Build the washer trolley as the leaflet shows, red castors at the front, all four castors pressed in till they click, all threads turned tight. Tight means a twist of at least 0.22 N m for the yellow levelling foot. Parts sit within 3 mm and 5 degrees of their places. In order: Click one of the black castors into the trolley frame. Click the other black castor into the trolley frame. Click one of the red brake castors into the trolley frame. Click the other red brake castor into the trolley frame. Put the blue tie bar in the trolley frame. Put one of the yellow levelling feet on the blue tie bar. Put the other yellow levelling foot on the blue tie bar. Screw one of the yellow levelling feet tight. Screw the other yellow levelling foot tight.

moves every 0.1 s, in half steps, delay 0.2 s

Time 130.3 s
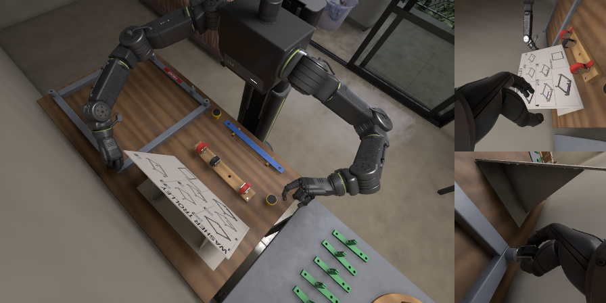C563 R411698332472591471570499428022t511521604i520555605m505555604r491536547l482536542e428644429 L563661293455576453588531465043t513488604i520433605m505433605r492466555l482467551e641654362

R496490502
hold
R499492502
hold
hold
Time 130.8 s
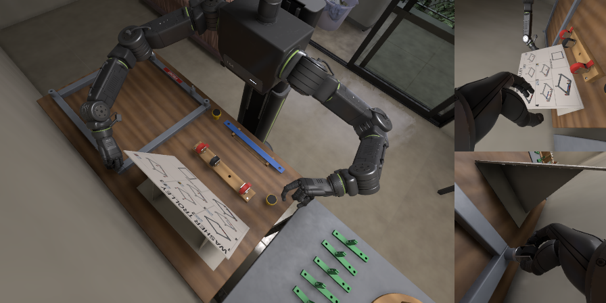C563 R411698332472592472570499429022t512521604i520556605m505556605r491536547l482536542e427644429 L563661293455576453589531465043t513488604i520433605m505433605r492466555l482467551e641654362

R499492502t501513497i499493498m500493498
R499490502t500504499i500498499m500498499
Rt500499500i500501500m500501500
Rt500499500i500501500
Rt499498500i500502500m500502500
Rt499498500i500502500m500502500
Rt500495500i500506500m500506500r500499501l500499501
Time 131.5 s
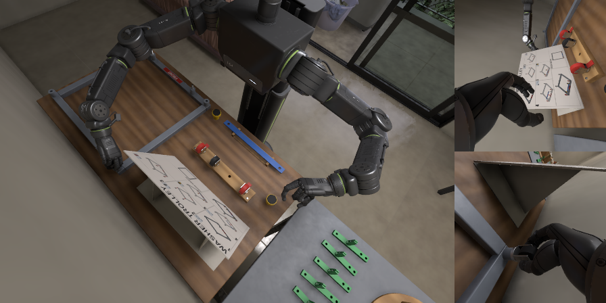C563 R411696332472592471570499428026t513519604i520558605m505558606r491536547l482536542e427643429 L563661293455576453589531465043t513488604i520433605m505433605r492466555l482467551e641654362

Rt500494500i500507500m500507500l501497502
Rr500498505l500499503
Rr500499504l501499503
R502500504i499501500l500499505
Rr500500502
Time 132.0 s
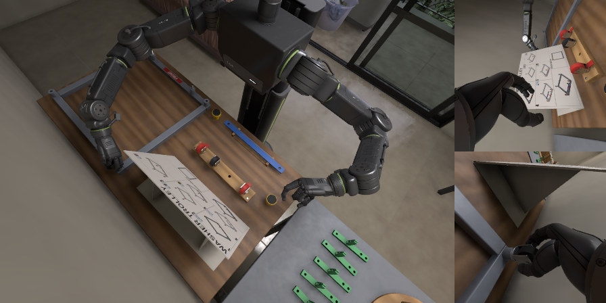C563 R411696332472592471570499428040t512513604i521565605m506566606r491534550l482534545e427643429 L563661293455576453589531465043t513488604i520433605m505433605r492466555l482467551e641654362

R502500504
Rr500500502
Rl501500501
Rr500500502
hold
R501486503
R501464503r500500501
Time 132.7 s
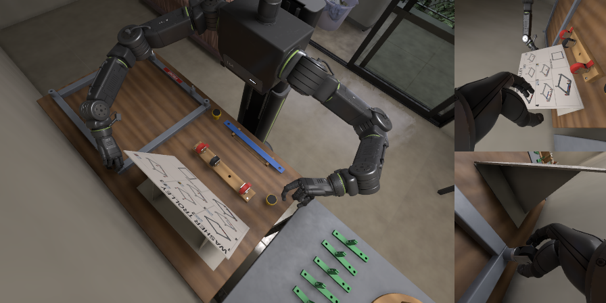C563 R411697332472592471570499428041t512513604i520566605m506566606r491534555l482532550e427643429 L563661293455576453589531465043t513488604i520433605m505433605r492466555l482467551e641654362

R506438509t500499500i500502500m500501500
R514418519e481454526
R533420541e474450550
R559440567500498500500e472456575
R581466592e475468603
